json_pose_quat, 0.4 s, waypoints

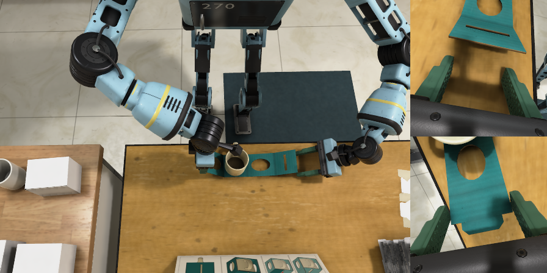R 498 -95 859, 0 -7 -100, 100 1 0, 75. L 491 219 769, 2 -79 -61, -100 -2 0, 61. Base. Camera 795 -75 1819, -35 -1 -93, -1 100 -1
{"right": {"position": [0.498, -0.095, 0.859], "rotation": [0.024, 0.702, 0.711, -0.027], "gripper": 0.075}, "left": {"position": [0.491, 0.219, 0.769], "rotation": [0.307, 0.643, -0.628, 0.314], "gripper": 0.061}, "base": [0.000, 0.000, 0.000]}

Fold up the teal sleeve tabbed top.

{"right": {"position": [0.498, -0.081, 0.866], "rotation": [0.063, 0.698, 0.710, -0.069], "gripper": 0.066}, "left": {"position": [0.490, 0.212, 0.775], "rotation": [0.306, 0.643, -0.628, 0.313]}}
